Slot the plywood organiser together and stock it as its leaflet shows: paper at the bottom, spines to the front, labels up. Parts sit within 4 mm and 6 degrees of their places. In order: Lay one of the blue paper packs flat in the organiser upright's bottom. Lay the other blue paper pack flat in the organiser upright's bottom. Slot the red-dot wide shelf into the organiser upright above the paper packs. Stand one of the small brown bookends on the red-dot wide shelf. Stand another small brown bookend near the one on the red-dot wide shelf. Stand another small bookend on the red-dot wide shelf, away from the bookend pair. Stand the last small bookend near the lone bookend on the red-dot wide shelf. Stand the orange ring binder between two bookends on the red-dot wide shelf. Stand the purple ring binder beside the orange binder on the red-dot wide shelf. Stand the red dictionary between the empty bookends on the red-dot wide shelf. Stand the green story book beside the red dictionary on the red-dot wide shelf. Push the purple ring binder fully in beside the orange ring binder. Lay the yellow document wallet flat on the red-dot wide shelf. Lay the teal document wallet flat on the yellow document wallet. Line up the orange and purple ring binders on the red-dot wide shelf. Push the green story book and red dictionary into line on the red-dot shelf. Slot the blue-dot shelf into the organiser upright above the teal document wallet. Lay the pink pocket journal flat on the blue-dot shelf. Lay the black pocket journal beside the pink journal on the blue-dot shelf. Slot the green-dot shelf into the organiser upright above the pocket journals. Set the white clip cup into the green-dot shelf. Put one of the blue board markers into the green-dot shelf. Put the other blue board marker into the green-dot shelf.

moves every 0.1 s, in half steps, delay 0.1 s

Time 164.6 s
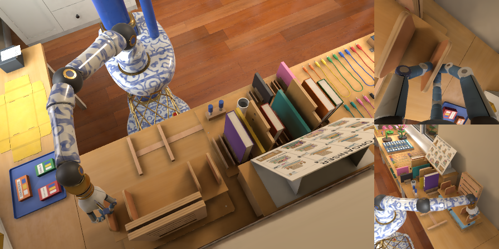C565 R405737270511593466409496460010t500482646i509506643m492506643e383672371

Ri509504503m490505503
Rt500498502i507503503
Rt500500501
Ri502501501
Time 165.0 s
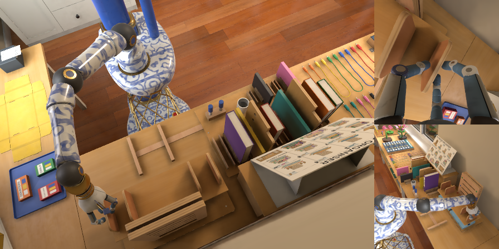C565 R405737270511593466409496460027t500477646i518510646m482511646e383672371

Rm499500501
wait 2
R498474506i501501500m499500500
R499450513t500498500i503502500m497501500
R512440523t500492500i507504500m493504500
